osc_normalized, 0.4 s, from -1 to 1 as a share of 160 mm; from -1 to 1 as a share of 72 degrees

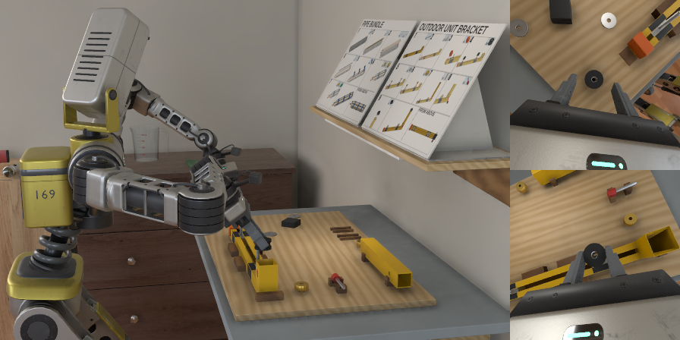R 421 -172 904, 59 -8 -80, -14 -99 0, 37. L 420 286 873, 30 -42 -86, -81 -58 0, 64. Base. Camera 109 -1802 1431, 18 96 -21, 98 -18 -1

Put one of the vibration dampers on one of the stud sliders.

[-0.065, -0.015, -0.014, 0.000, 0.000, 0.000, 0.51, 0.000, 0.000, 0.000, 0.000, 0.000, 0.000, -0.17, 0.000, 0.000, 0.000]
